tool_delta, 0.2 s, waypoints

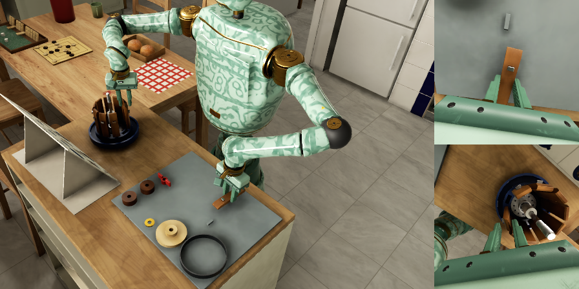R -322 874 1215, 1 100 -1, -100 1 -9, 24. L 80 986 855, -4 100 -1, -67 -2 74, 27. Base. Camera 1033, 2 66 75, 100 -4 0

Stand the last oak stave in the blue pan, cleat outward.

R520491476508501503500 L515526486495511514474 B500500500
